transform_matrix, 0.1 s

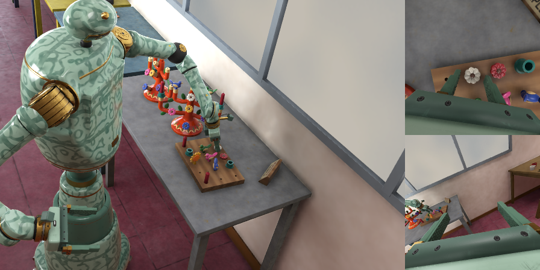R 289 -475 1143, 84 50 -21, 48 -87 -12, 110. L 492 401 853, 31 10 -94, 29 -96 0, 54. Base. Camera 643 -1185 2112, -11 79 -61, 96 25 15
right matrix: 0.240 0.484 0.842 0.289 0.001 -0.867 0.498 -0.475 0.971 -0.118 -0.209 1.143; gripper: 0.110
left matrix: 0.904 0.292 0.313 0.492 0.275 -0.957 0.097 0.401 0.327 -0.002 -0.945 0.853; gripper: 0.054
base: 0.000 0.000 0.000

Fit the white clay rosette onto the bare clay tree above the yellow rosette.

right matrix: 0.239 0.484 0.842 0.289 0.001 -0.867 0.498 -0.475 0.971 -0.118 -0.208 1.143
left matrix: 0.903 0.293 0.314 0.492 0.277 -0.956 0.098 0.401 0.329 -0.001 -0.944 0.844
